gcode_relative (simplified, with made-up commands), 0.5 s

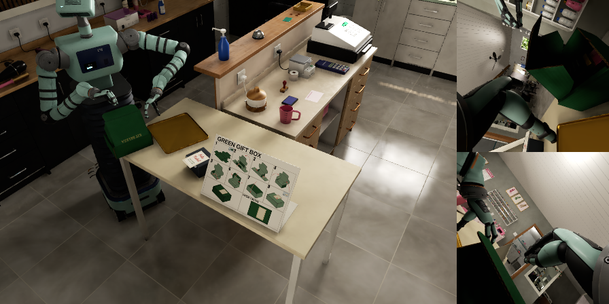R 411 -30 1111, 73 29 -62, 49 41 77, 0, tips 12 37 105, 18 45 106, 3 43 105. L 480 136 1013, 54 -16 -83, -39 83 -41, 81, tips 13 11 103, 17 -89 104, 4 -90 105. Base. Camera 2054 -368 2113, -64 40 -65, 55 84 -2

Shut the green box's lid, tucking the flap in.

T1 G91 G1 X-0.7 Y9.4 Z-2.6
T2 G91 G1 X52.1 Y-67.6 Z-16.3 A-8.9 B-5.9 C-34.2 S80.6
